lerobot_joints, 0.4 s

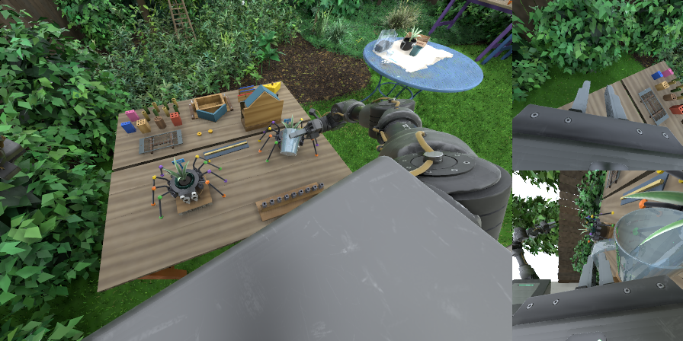R joints 51 58 -83 45 -38 81 84, 506 -465 219, 27 94 -22, 36 -31 -88, 7. L joints 127 25 -141 109 -71 -19 30, 618 384 449, 53 49 -69, 68 -73 0, 28. Torso joints 916. Base. Camera 110 -36 798, 46 -28 -84, -51 -86 0
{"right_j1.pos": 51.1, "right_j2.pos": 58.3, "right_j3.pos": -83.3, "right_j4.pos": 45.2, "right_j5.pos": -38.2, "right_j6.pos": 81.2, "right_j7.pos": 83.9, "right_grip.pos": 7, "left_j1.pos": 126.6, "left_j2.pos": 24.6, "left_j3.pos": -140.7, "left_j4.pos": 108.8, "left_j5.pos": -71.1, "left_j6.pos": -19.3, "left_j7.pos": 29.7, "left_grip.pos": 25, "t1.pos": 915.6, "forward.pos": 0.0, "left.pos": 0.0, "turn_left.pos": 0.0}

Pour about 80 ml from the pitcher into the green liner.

{"right_j1.pos": 51.6, "right_j2.pos": 57.7, "right_j3.pos": -84.2, "right_j4.pos": 44.0, "right_j5.pos": -38.0, "right_j6.pos": 82.7, "right_j7.pos": 84.7, "right_grip.pos": 5, "left_j1.pos": 126.6, "left_j2.pos": 24.6, "left_j3.pos": -140.7, "left_j4.pos": 108.8, "left_j5.pos": -71.1, "left_j6.pos": -19.3, "left_j7.pos": 29.7, "left_grip.pos": 25, "t1.pos": 915.6, "forward.pos": -0.1, "left.pos": 0.0, "turn_left.pos": 0.0}
